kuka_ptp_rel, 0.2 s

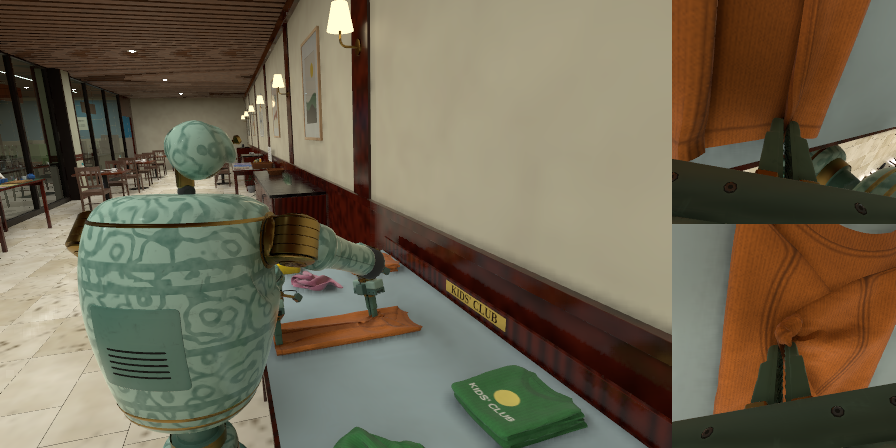R joints 67 30 -66 48 93 -109 90, 561 -368 28, -15 -18 -97, -62 -75 24, 5. L joints 56 -1 -75 65 114 -106 30, 349 -88 20, -51 -24 -83, -74 -37 56, 4. Torso joints 333. Base. Camera -719 -473 659, 96 17 -23, 17 -99 -3

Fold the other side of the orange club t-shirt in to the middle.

R: PTP_REL {A1 0.04, A2 -0.01, A3 0.22, A4 -0.11, A5 0.13, A6 0.23, A7 -0.33}
R: GRIP(6.3)
L: PTP_REL {A1 0.43, A2 0.24, A3 -0.78, A4 1.80, A5 -1.45, A6 0.27, A7 1.64}
L: GRIP(19.0)
